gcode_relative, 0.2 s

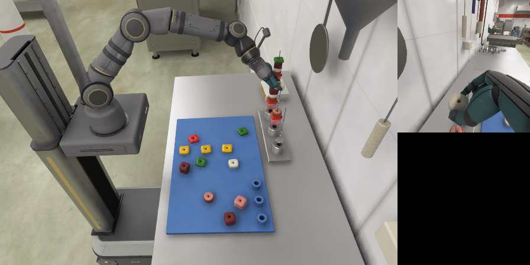R 677 -19 244, 68 0 -74, 0 -100 0, 18, tips 13 18 104, 13 60 105, 6 37 57. Base. Camera 463 -767 794, -6 70 -71, 100 1 -7

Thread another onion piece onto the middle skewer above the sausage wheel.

G91 G1 X1.8 Y0.0 Z-7.6 A0.0 B0.0 C0.0 S2.5
M100 (thumb) 0.9 1.5 -0.2
M100 (index) -0.5 -1.6 0.8
M100 (middle) 0.0 0.0 -1.1
